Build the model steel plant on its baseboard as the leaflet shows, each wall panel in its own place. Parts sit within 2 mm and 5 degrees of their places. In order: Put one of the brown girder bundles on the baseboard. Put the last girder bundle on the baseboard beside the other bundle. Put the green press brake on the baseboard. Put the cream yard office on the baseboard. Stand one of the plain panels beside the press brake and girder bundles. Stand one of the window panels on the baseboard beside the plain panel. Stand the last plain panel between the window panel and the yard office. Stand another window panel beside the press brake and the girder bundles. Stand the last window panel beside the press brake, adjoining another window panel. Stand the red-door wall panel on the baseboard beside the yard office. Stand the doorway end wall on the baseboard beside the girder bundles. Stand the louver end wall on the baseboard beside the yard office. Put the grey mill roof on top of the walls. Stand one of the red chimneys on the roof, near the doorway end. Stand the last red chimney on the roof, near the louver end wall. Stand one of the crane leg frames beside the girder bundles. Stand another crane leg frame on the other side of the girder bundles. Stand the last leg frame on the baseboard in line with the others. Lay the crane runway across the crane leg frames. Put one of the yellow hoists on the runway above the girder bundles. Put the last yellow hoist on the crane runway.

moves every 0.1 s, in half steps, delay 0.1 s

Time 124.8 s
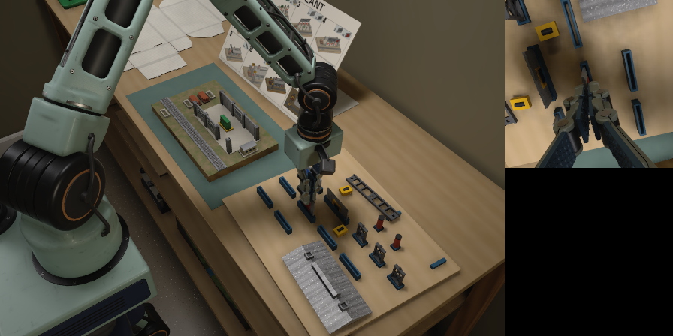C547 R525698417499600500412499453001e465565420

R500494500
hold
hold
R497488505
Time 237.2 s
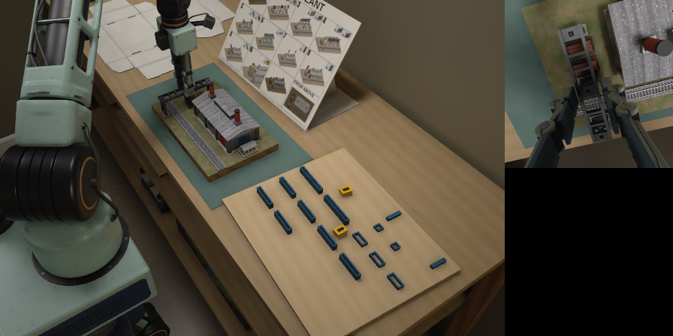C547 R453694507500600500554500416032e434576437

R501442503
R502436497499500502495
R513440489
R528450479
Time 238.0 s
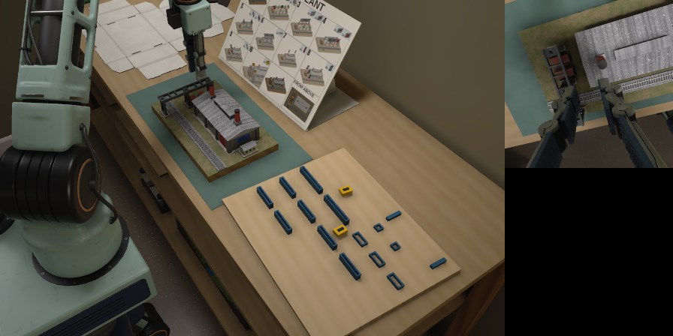C547 R465676498500600500553501415027e438563427

R581500435500504500500e528480475
R582500434500504500500
R582500434498504499500
R582500434498504499500
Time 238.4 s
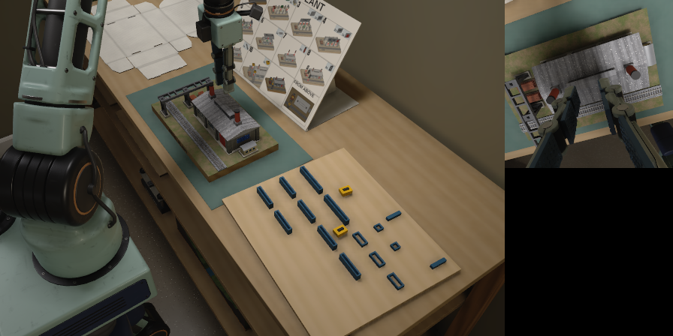C547 R482676484500600500550501413027e445558421

R582500434498504499500
R582504434498504499500
R581514435500504500500
R579522439500504500500
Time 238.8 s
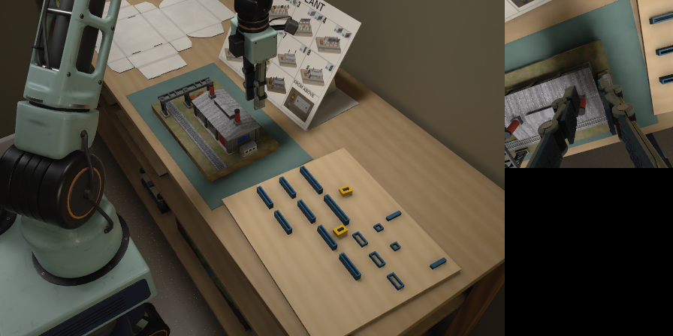C547 R500677470500600500547500412027e453556416

R577528438498504499500
R577532438498504499500
R577534438500504500500
R580534437500504500500
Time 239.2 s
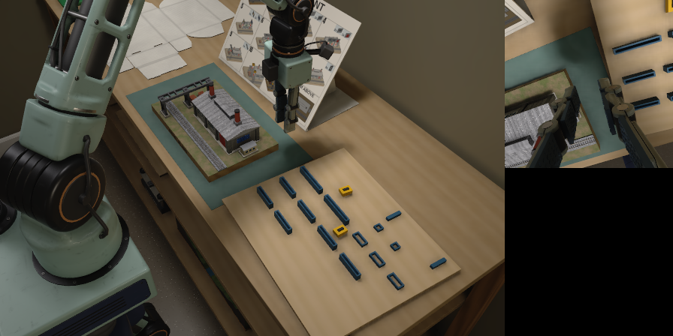C547 R517683456499600500545500411027e463558413

R578534436498504499500
R577532438498504499500
R577532438500504500500
R576532440501504498500
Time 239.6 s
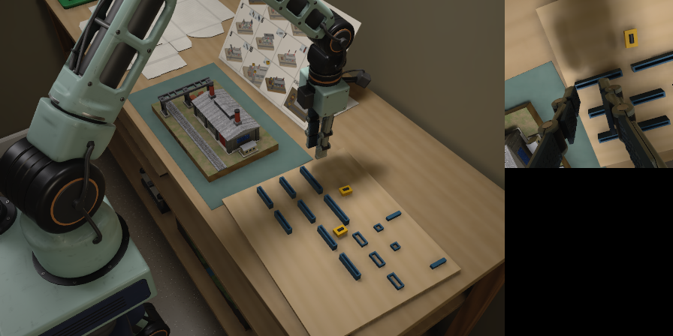C547 R534690443499600499542500409027e474563411

R568530445499504497500
R555528456e536528493
R535530471e526526499
R514530487e517520503
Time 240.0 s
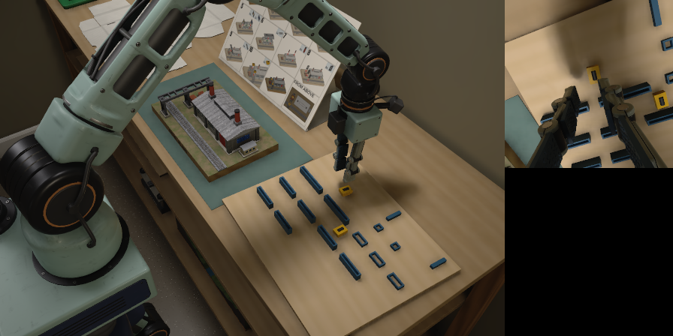C547 R548697432499600499540499408027e485570407

R505522496e508512502
R501512498e503506502
R500504500e501502503
hold
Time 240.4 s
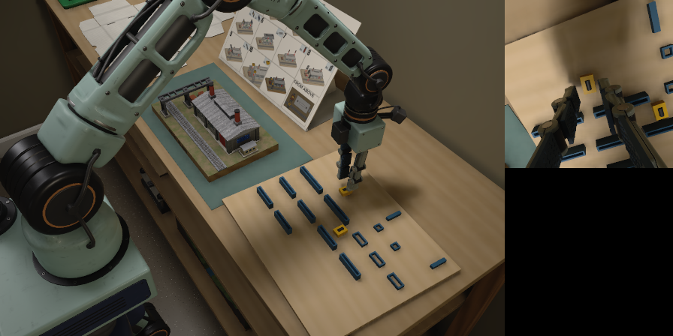C547 R549701431499600499540499408027e488573408

hold
hold
R500514500500504500500
R500530500502506501500
R500536500502504501500
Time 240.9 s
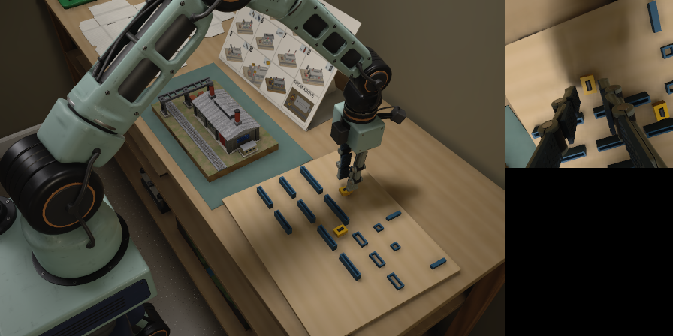C547 R549702431500600499539499408027e488574408

R500532500501502498500
R500518500
hold
hold
